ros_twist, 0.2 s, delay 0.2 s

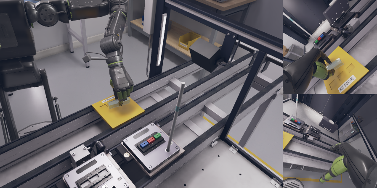R 355 65 435, 0 0 -100, 100 0 0, 96, tips 15 -12 123, 21 106 124, 4 106 125, -13 107 122, -28 104 102. L 436 412 143, 5 1 -100, -100 -6 -5, 8, tips 15 -31 124, 15 -63 126, 7 -44 69, -10 -40 61, -21 -40 55. Base. Camera 1071 199 763, -68 33 -66, 39 92 6

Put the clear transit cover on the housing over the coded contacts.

right_twist: {linear: {x: 0.003, y: 0.003, z: -0.001}, angular: {x: 0.00, y: 0.00, z: 0.00}}
right_gripper: {position: 0.096}
right_thumb: {thumb_x: 0.000, thumb_y: 0.000, thumb_z: 0.000}
right_index: {index_x: 0.000, index_y: 0.000, index_z: 0.000}
right_middle: {middle_x: 0.000, middle_y: 0.000, middle_z: 0.000}
right_ring: {ring_x: 0.000, ring_y: 0.000, ring_z: 0.000}
right_little: {little_x: 0.000, little_y: 0.000, little_z: 0.000}
left_twist: {linear: {x: 0.205, y: 0.030, z: 0.035}, angular: {x: 0.00, y: -0.01, z: 0.24}}
left_gripper: {position: 0.000}
left_thumb: {thumb_x: 0.000, thumb_y: 0.006, thumb_z: 0.001}
left_index: {index_x: -0.001, index_y: -0.006, index_z: 0.001}
left_middle: {middle_x: 0.000, middle_y: 0.000, middle_z: -0.009}
left_ring: {ring_x: 0.000, ring_y: -0.005, ring_z: -0.008}
left_little: {little_x: -0.002, little_y: -0.006, little_z: -0.006}
cmd_vel: {linear: {x: 0.000, y: 0.000}, angular: {z: 0.00}}
